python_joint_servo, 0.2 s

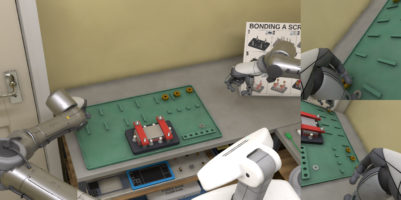R joints 94 89 -91 116 106 -43 -2, 612 -325 997, 0 0 -100, 71 71 0, 11, tips 16 31 122, 18 70 124, 7 47 80, -11 43 71. L joints 84 66 -95 102 72 -34 36, 730 243 884, 1 -1 -100, -87 50 -2, 11, tips 17 -32 122, 18 -71 124, 7 -47 80, -11 -43 71. Torso joints 628. Base. Camera -352 408 2049, 67 -27 -69, -33 -94 5
right.servo_j([1.648, 1.560, -1.593, 2.033, 1.851, -0.746, -0.035])
right.gripper.move(0.011)
right.move_thumb(0.016, 0.031, 0.122)
right.move_index(0.018, 0.070, 0.124)
right.move_middle(0.007, 0.047, 0.080)
right.move_ring(-0.011, 0.043, 0.071)
left.servo_j([1.470, 1.157, -1.657, 1.778, 1.260, -0.592, 0.627])
left.gripper.move(0.011)
left.move_thumb(0.017, -0.032, 0.122)
left.move_index(0.018, -0.071, 0.124)
left.move_middle(0.007, -0.047, 0.080)
left.move_ring(-0.011, -0.043, 0.071)
torso.move(0.628)
base.move(0.000, 0.000, 0.000)

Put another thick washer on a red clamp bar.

right.move_thumb(0.016, 0.032, 0.122)
right.move_middle(0.006, 0.047, 0.080)
left.servo_j([1.470, 1.156, -1.657, 1.776, 1.258, -0.592, 0.629])
left.move_thumb(0.016, -0.032, 0.122)
left.move_index(0.018, -0.070, 0.124)
